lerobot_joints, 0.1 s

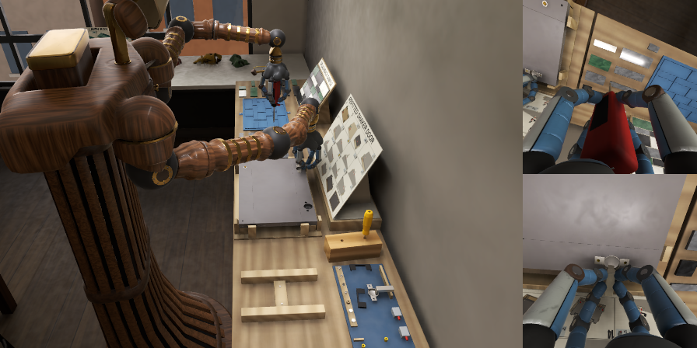R joints -26 74 -77 35 70 -84 20, 691 331 88, 0 0 -100, 76 65 0, 18, tips 0 -18 177, 20 4 177, 3 19 177, -19 -3 176. L joints 79 102 -99 89 102 -82 -26, 619 644 281, -2 -1 -100, -83 56 1, 35, tips 0 29 177, 30 -3 177, 2 -26 176, -25 -2 176. Torso joints 401. Base. Camera 181 -1121 1097, 17 80 -57, 98 -21 -1
{"right_j1.pos": -26.2, "right_j2.pos": 74.3, "right_j3.pos": -76.7, "right_j4.pos": 35.5, "right_j5.pos": 70.1, "right_j6.pos": -84.3, "right_j7.pos": 20.5, "right_grip.pos": 9, "right_thumb_x.pos": 0.0, "right_thumb_y.pos": -18.5, "right_thumb_z.pos": 177.2, "right_index_x.pos": 20.5, "right_index_y.pos": 4.0, "right_index_z.pos": 176.9, "right_middle_x.pos": 2.6, "right_middle_y.pos": 18.9, "right_middle_z.pos": 177.1, "right_ring_x.pos": -18.9, "right_ring_y.pos": -3.1, "right_ring_z.pos": 175.9, "left_j1.pos": 78.6, "left_j2.pos": 102.0, "left_j3.pos": -99.3, "left_j4.pos": 89.4, "left_j5.pos": 102.4, "left_j6.pos": -81.6, "left_j7.pos": -25.5, "left_grip.pos": 18, "left_thumb_x.pos": 0.0, "left_thumb_y.pos": 29.1, "left_thumb_z.pos": 176.9, "left_index_x.pos": 30.0, "left_index_y.pos": -2.7, "left_index_z.pos": 176.9, "left_middle_x.pos": 1.8, "left_middle_y.pos": -26.0, "left_middle_z.pos": 176.4, "left_ring_x.pos": -25.5, "left_ring_y.pos": -2.1, "left_ring_z.pos": 176.4, "t1.pos": 401.2, "forward.pos": 0.0, "left.pos": 0.0, "turn_left.pos": 0.0}

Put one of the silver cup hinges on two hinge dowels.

{"right_j1.pos": -26.2, "right_j2.pos": 74.3, "right_j3.pos": -76.8, "right_j4.pos": 35.6, "right_j5.pos": 70.1, "right_j6.pos": -84.3, "right_j7.pos": 20.5, "right_grip.pos": 2, "right_thumb_x.pos": 1.5, "right_thumb_y.pos": -11.0, "right_thumb_z.pos": 172.7, "right_index_x.pos": 10.1, "right_index_y.pos": -4.7, "right_index_z.pos": 171.0, "right_middle_x.pos": -5.4, "right_middle_y.pos": 8.5, "right_middle_z.pos": 171.1, "right_ring_x.pos": -12.7, "right_ring_y.pos": 4.9, "right_ring_z.pos": 172.5, "left_j1.pos": 78.6, "left_j2.pos": 102.1, "left_j3.pos": -99.3, "left_j4.pos": 89.5, "left_j5.pos": 102.5, "left_j6.pos": -81.6, "left_j7.pos": -25.5, "left_grip.pos": 11, "left_thumb_x.pos": -2.0, "left_thumb_y.pos": 4.9, "left_thumb_z.pos": 162.9, "left_index_x.pos": -4.1, "left_index_y.pos": -2.8, "left_index_z.pos": 155.9, "left_middle_x.pos": 3.7, "left_middle_y.pos": 9.0, "left_middle_z.pos": 153.4, "left_ring_x.pos": 9.5, "left_ring_y.pos": -2.2, "left_ring_z.pos": 153.4, "t1.pos": 401.3, "forward.pos": 0.1, "left.pos": 0.0, "turn_left.pos": 0.0}
